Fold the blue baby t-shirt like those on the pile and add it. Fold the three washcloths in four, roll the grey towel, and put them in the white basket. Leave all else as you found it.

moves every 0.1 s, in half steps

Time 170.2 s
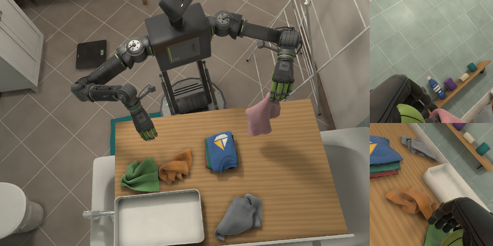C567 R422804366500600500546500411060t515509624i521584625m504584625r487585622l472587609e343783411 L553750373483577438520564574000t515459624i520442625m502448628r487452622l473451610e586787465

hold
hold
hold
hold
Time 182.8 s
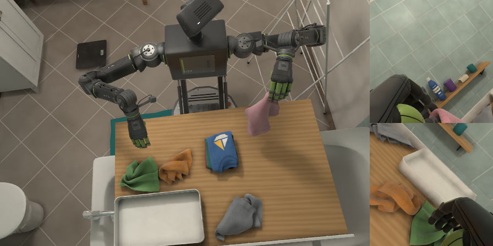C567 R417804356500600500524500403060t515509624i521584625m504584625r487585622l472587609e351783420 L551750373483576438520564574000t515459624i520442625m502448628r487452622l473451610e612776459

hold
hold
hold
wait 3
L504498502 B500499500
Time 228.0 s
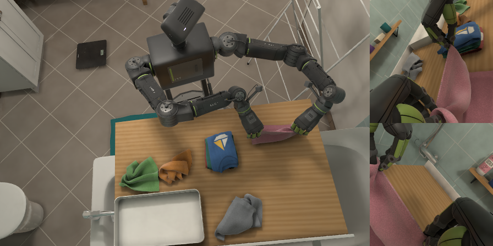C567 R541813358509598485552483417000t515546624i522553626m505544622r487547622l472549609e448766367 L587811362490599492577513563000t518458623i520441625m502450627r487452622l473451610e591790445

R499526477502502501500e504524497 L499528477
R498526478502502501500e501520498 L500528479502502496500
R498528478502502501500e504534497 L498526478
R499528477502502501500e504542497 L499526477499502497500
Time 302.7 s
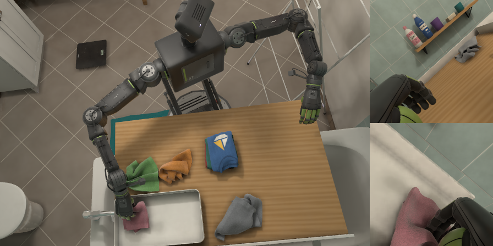C567 R397840279500600495509495400015t515531625i521561627m504559626r488555622l472559609e362784374 L596813377490590457519544588045t515483624i521423625m504423625r488423622l473421610e599787492

Rt500507500i500491499m500494500r500495500l500495500
Rt500508499i500490499m500493499r500494500l500495500
Rt500503499i500496499m500493499r500494500l500494500
Ri500497498m500492499l500494500
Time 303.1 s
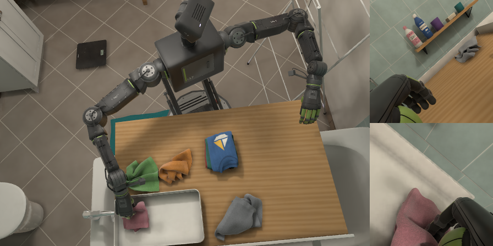C567 R397840279500600495508495400011t515530626i521556627m504555627r487549622l472552610e362784374 L596813377490590457519544588045t515483624i521423625m504423625r488423622l473421610e599787492

Rm500492499
Rt500508498i500495498m500497498
Rt502523493i499484495m501494496
Rt504536486i498476492m501491494
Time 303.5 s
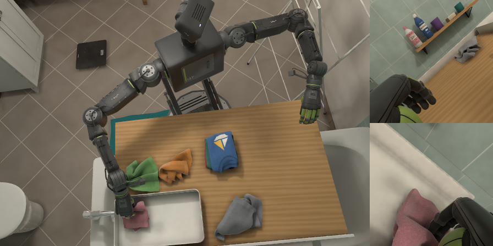C567 R397840279500600495508495400008t515531625i522554627m504553626r487548622l472549609e362784374 L596813377490590457519544588045t515483624i521423625m504423625r488423622l473421610e599787492

R499502502t506544478i497472488m501487493
hold
Rt507543478i498475488r500499499
Rt507543478
R499498502i497474487m503486493
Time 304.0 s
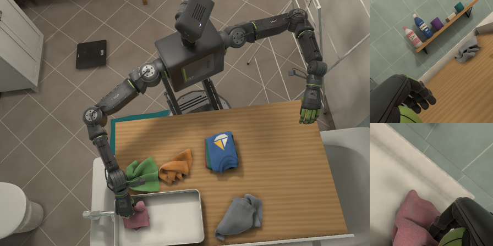C567 R397840279500600495508495400005t514533625i522552626m502553626r487548622l472549609e362784374 L596813377490590457519544588045t515483624i521423625m504423625r488423622l473421610e599787492

R499480502503500499500
R501462503504500500500t506543478
R501452503506500501500
R503448504506500501500
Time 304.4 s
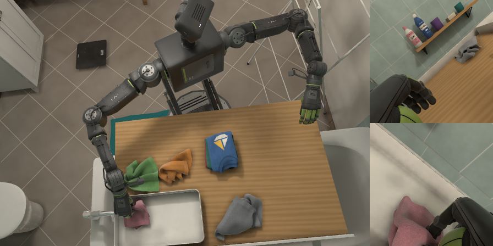C567 R397833279500600498508498400005t515533625i522552626m509553627r487548622l472549609e362783373 L596813377490590458520544588045t515483624i521423625m504423625r488423622l473421610e599787492

R502450505509500500500
R501452507509500500500e507484490 Le501500498
R500454509509500500500
R500454509509500500500
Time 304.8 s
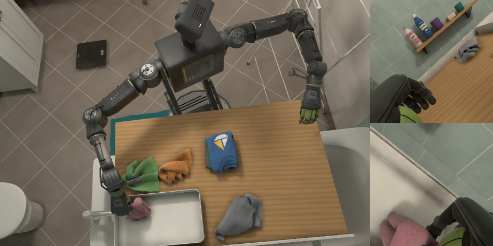C567 R397823280500600505508505400005t515532625i522552626m509553627r487548622l472549609e363780372 L596813377490590458520544588045t515483624i521423625m504423625r488423622l473421610e599787492

R500456509511500501500
R499456511511500501500
R499454511509500500500
R500456509509500500500
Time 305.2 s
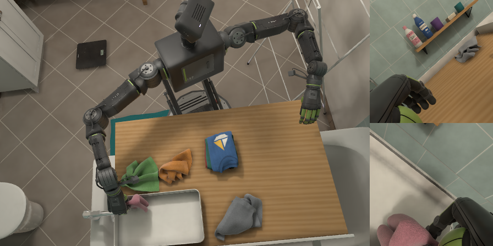C567 R397814282499599512508512401005t515532625i522551626m509553626r487548622l472549609e366778369 L596813377490590458519544588045t515483624i521423625m504423625r488423622l473421610e599787492

R501474507
hold
hold
hold
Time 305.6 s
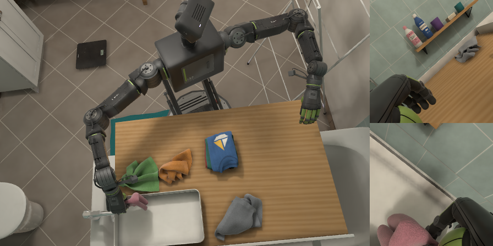C567 R397811283499599515508515401005t515532625i522551626m509552626r487548622l472549609e367777368 L596813377490590458519544588045t515483624i521423625m504423625r488423622l473421610e599787492

hold
hold
R499496502
hold
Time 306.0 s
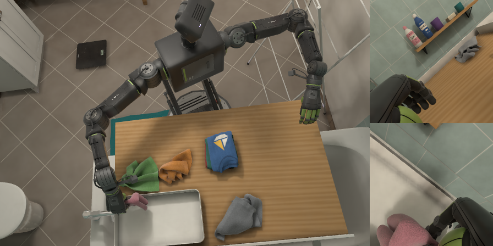C567 R397811283499599515508515401005t515532625i522551626m509552626r487548622l472549609e367777368 L596813377490590458519544588045t515483624i521423625m504423625r488423622l473421610e599787492

hold
hold
hold
hold
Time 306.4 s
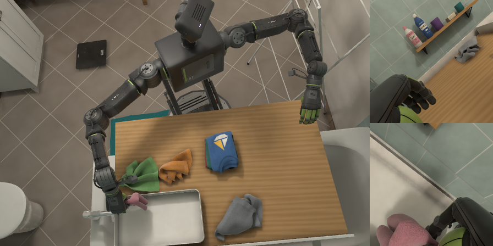C567 R397811283499599515508515401005t515532625i522551626m509552626r487548622l472549609e367777368 L596813377490590458519544588045t515483624i521423625m504423625r488423622l473421610e599787492

hold
hold
hold
hold
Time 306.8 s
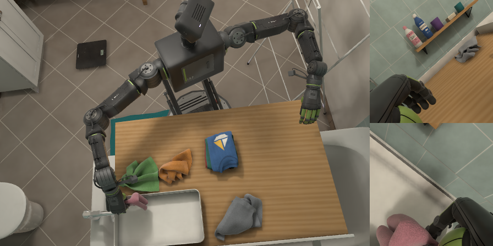C567 R397811283499599515508515401005t515532625i522551626m509552626r487548622l472549609e367777368 L596813377490590458519544588045t515483624i521423625m504423625r488423622l473421610e599787492

hold
hold
hold
hold
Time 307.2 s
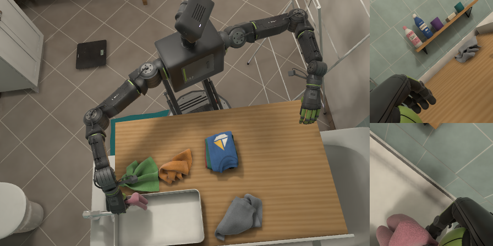C567 R397811283499599515508515401005t515532625i522551626m509552626r487548622l472549609e367777368 L596813377490590458519544588045t515483624i521423625m504423625r488423622l473421610e599787492

hold
hold
hold
R500514500504500500500
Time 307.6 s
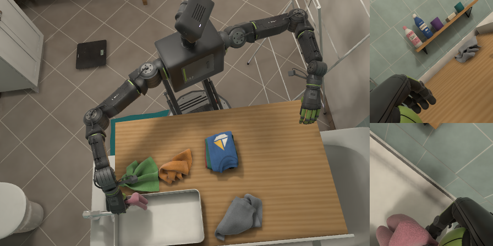C567 R397811283499599515508515401005t515532625i522551626m509552626r487548622l472549609e367777368 L596813377490590457519544588045t515483624i521423625m504423625r488423622l473421610e599787492

R502530496509500500500
R504534493509500500500
R504530488508500502500
R502524483506500501500
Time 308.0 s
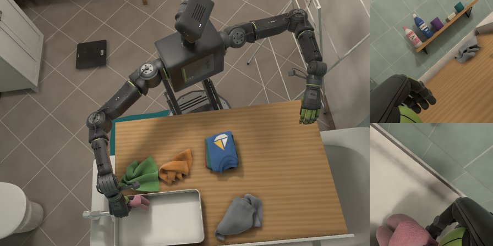C567 R398819281498598522508522403005t515532625i522551626m509552626r487548622l472549609e370778365 L596813377490590458519544588045t515483624i521423625m504423625r488423622l473421610e599787492

R502520479504500500500
R502516476504500500500
R503514474
R502514471502500501500
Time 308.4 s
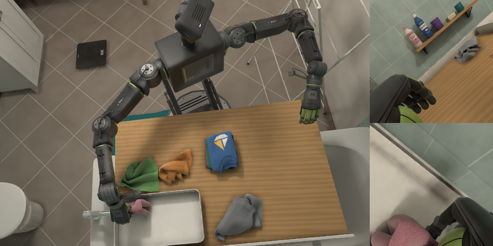C567 R398823275498597524508524403005t515532625i522551626m509552626r487548622l472549609e376779360 L596813377490590458519544588045t515483624i521423625m504423625r488423622l473421610e599787492

R502516471
R503518474
R503518474
R503518474
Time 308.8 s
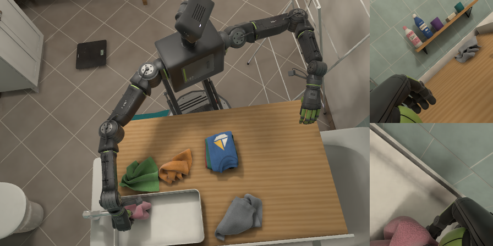C567 R399827268498597525508525403005t515532625i522551626m509552626r487548622l472549609e384780355 L596813377490590457519544588045t515483624i521423625m504423625r488423622l473421610e599787492

R501518473
R501522473496500500500
R503524474491500500500
R502524476488500501500
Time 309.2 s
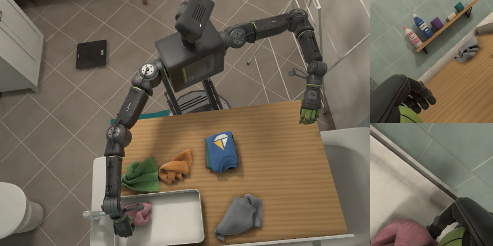C567 R399833262498598521508521403005t515532625i522551626m509552626r487548622l472549609e392782351 L596813377490590458519544588045t515483624i521423625m504423625r488423622l473421610e599787492

R502522476488500501500
R501520478489500499500
R502516479488500498500
R500514479485500499500
